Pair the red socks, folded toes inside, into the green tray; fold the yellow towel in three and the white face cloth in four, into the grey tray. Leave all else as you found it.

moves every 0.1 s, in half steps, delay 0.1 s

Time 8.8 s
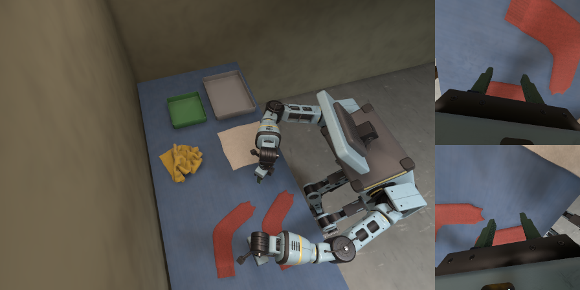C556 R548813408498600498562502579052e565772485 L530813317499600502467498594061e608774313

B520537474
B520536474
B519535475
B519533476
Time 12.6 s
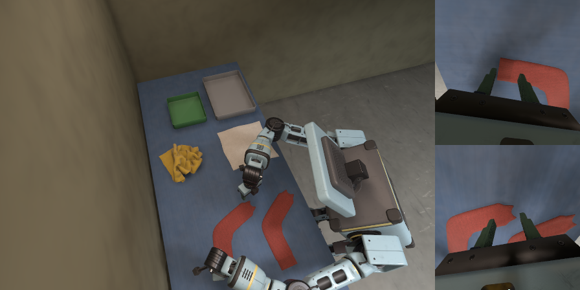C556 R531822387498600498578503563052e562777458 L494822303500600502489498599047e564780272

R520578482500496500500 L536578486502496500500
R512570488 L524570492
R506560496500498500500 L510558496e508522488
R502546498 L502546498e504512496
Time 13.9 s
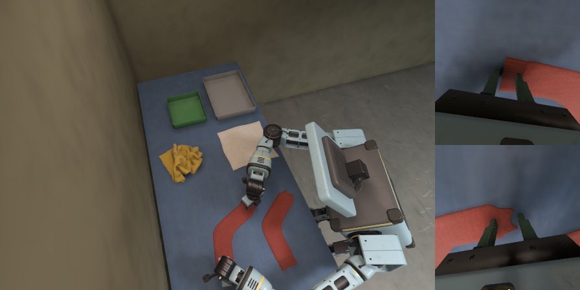C556 R533841384497600497576504565036e562787457 L499839303499600505487495599027e568789265

R488508490498500504500 L498510512504500500500
R490508492496500502493 L498510510504500500494
R488508492496500502494 L498510514504500500494
R488508492498500502495 L498510512
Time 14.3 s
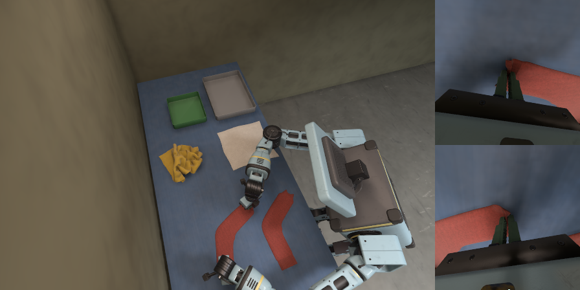C556 R531841381495600495576507565004e562787456 L499839305499600507487492599005e568789266

L498508510502500498500
R496506498
hold
hold
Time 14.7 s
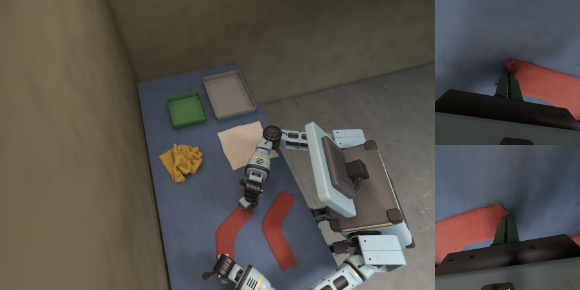C556 R529841380494600494576509565002e562787455 L499839307499600509487491599004e568790267

R510472506500496500500 L514476504500498500500
R526436514500492498500 L530444506500494500500
R538408520498490496500 L540416508500492500500
R546404522498488494500 L552410510500490500500e520464470
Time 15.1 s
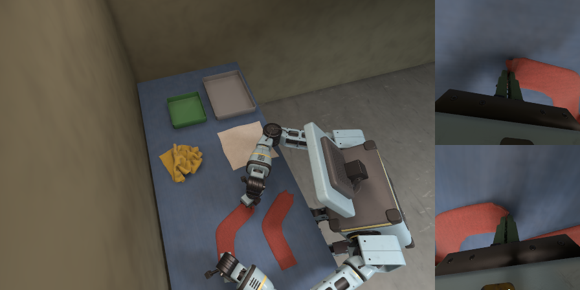C556 R534830383495600493573508568002e562782459 L504829307498600509484491598004e570786262

R552418526500486496500 L568424512502490500500e526464462
R558438528500486496500 L584444514502490498500
R562466530500488496500e514482536 L598468515500488498500
R564486532500492496500e516488538 L606484519500488500500
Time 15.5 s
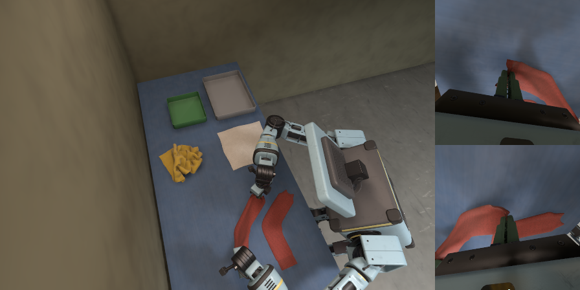C556 R546816388498600492566507575002e565776466 L521816310497600509476490597004e577781253

R566498532500492496500 L610498519502490498500
R564500530500492496500 L610500519502490498500
R564502530500492496500 L608502519500490498500
R564506528500492496500 L606506519500492498500
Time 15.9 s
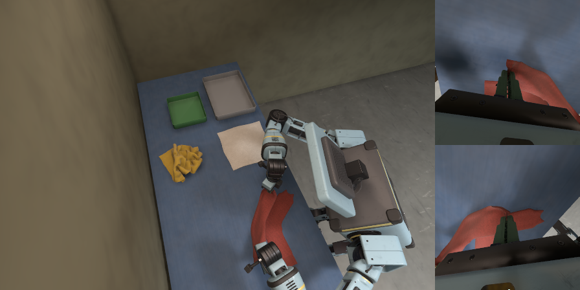C556 R560816395500600492562506578002e569776474 L545816314496599509468490594004e586782245

R560518520500494496500 L594518513502494498500
R556534510500496498500 L580534506502496498500
R554550502 L566548500e536508476
R550556498 L556556496
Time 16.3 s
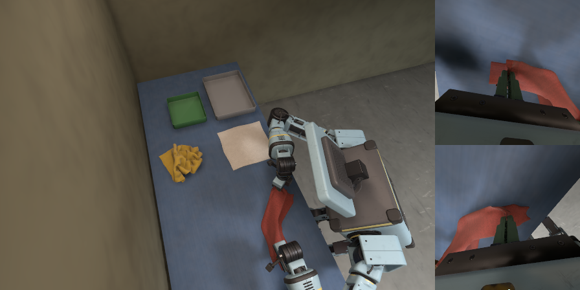C556 R573823397502600491560506580002e571780478 L562823315496599510466489593004e593784239

R540554496e498526496 L542554496
R532550496e498522496 L534550498
R526546496 L526546498
R520542498500500500538 L522542496500500500536
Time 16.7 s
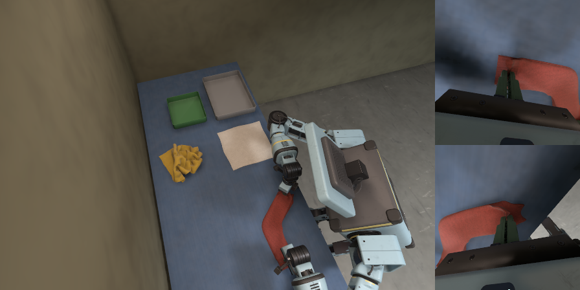C556 R581834396502600491560506580002e570785477 L570834314496599510466489593004e598787236

R514526500 L514524496
R506506502 L506506496
R504498506 L502498494
R506494510 L504494490
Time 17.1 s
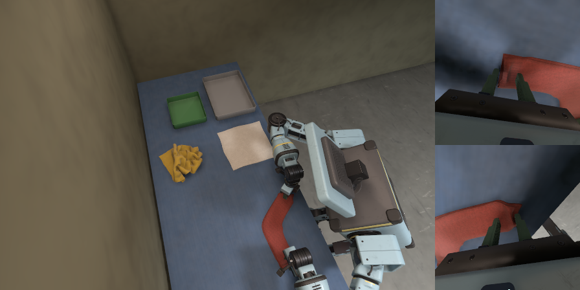C556 R583837397502600491560506580040e571787477 L572837313496599510466489593040e601788235

R508486512 L506486488
R508476512500500500519 L506474488500500500510
R506460508504498502500 L502456492496498498500
R502448502506498506500 L500440498494500496500
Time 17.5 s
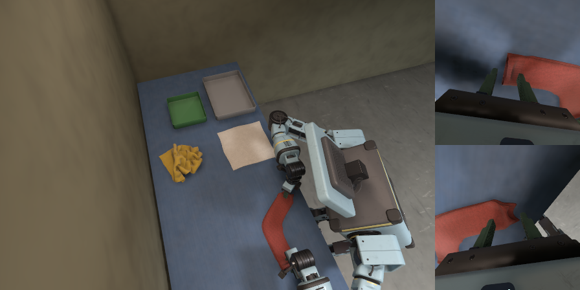C556 R584833399502600492560505580059e572786479 L573832311496599510465490593049e603787234

R500452498506500508500 L498442500494500496500
R500464500506500506500 L498456500494500498500
R500480500 L500476500
R500492500
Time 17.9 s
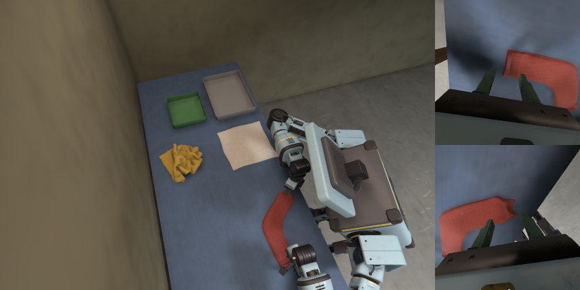C556 R584823399497600496559504581059e570777476 L573821310498600505465494594050e598782236

L500500500
hold
R500506500 L500504502
R504528502e502508504 L500528504
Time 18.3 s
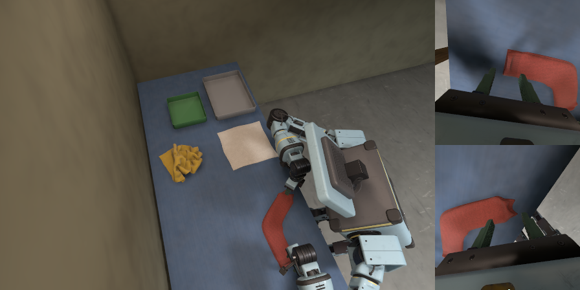C556 R584824399497600496559504581059e570778476 L573821311498600505465494594050e598783236

R508552502e502524502 L502554506
R508562502 L502566506
R506560502 L502566504
R504550502 L502554502
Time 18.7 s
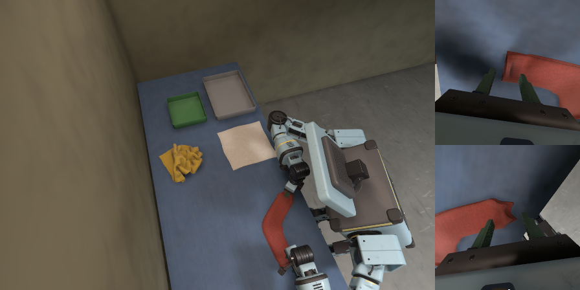C556 R586834399498600497559504581059e570782476 L573832312498600505465495594050e599786236

R502538500 L502540500
R500530500 L500532500
R500524500 L500526500
R500516500 L500522500
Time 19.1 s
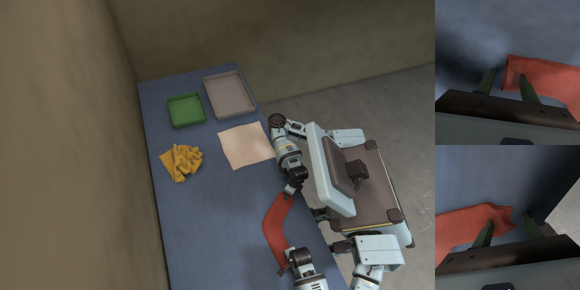C556 R586841399497600496559505581059e571789477 L573840312497600506465494594050e600790236

hold
hold
hold
R496512494498502500486 L498516504500500498488
R492508488498502502471 L496510510502500498475
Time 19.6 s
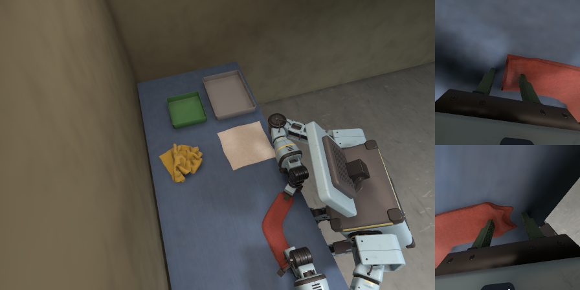C556 R586841399497600496559505581059e570789476 L573840312497600505465494594048e599790236

R488508482496500504500 L496508512504500498500
R488508484494500504471 L496510510504500500486
R490508486492500504500 L494510512506500502500
R490508488492500504492 L496510512508498502494
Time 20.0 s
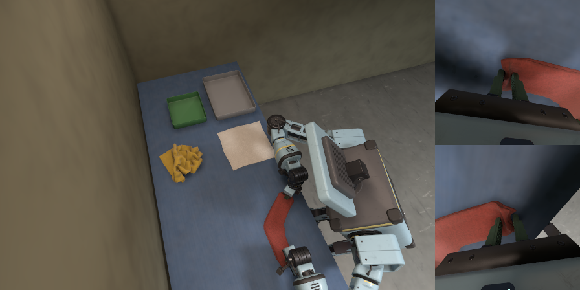C556 R584841396494600493559509580016e570789475 L572839315496599509466490593013e598790237

R488508486494500504493 L494510514506498502494
R490508488 L496510512502500500500e488500506
R492508492 L496510508
R496506496 L498508504
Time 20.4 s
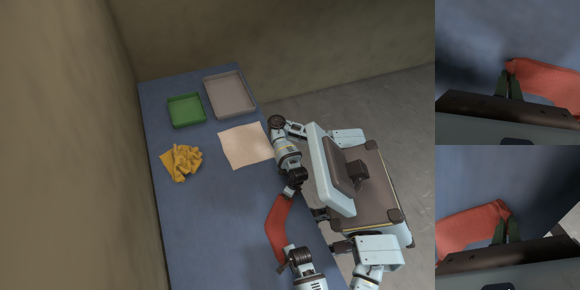C556 R582841394492599489558514580006e570790475 L571839317494599513465486593006e598790237

L498508502500500498490
hold
hold
R492478486506494496500e486476476
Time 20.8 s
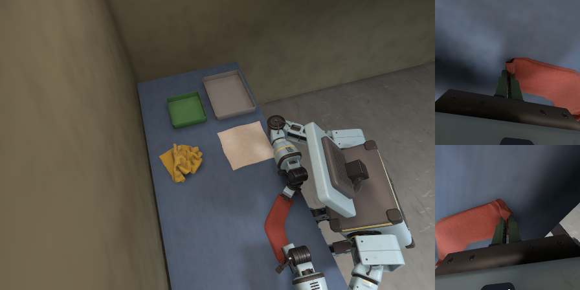C556 R582841393492599489558514580006e569790475 L571839318495599513465486593005e598790237

R486452470512488494500e472454448
R480438454516484492495
R478438446516482492500
R474448440518482492500
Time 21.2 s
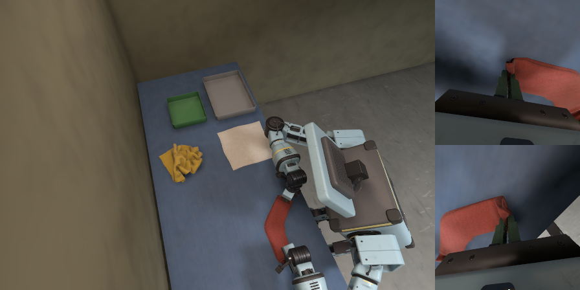C556 R579833388496600496553506585004e565783466 L571839318495599513465486593005e597790237

R472462434518482492500
R470482428518482490500e485474400
R468498426518480490500e493462400
R470518432518480492500e499472402
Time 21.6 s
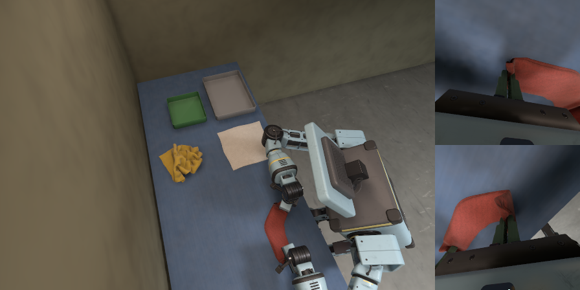C556 R572824372503599511539489591004e559773440 L571839318495599513465486593005e598790237

R474534442518482494500e502500414
R480542460514484494500e504506432
R488538472510488494512e506494452
R492520480506494498500e506490466
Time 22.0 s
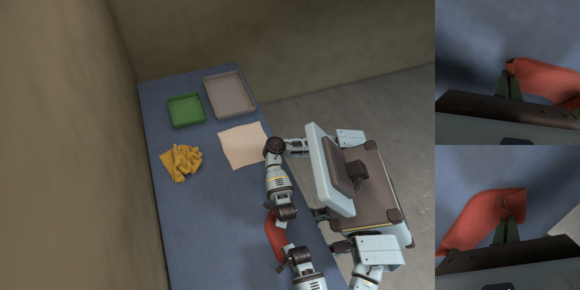C556 R567830362506597523528477593004e560773427 L571839318495599513465486593005e598790237

R494506484502498500520e504496478
R494500482
R494500482
R498500488
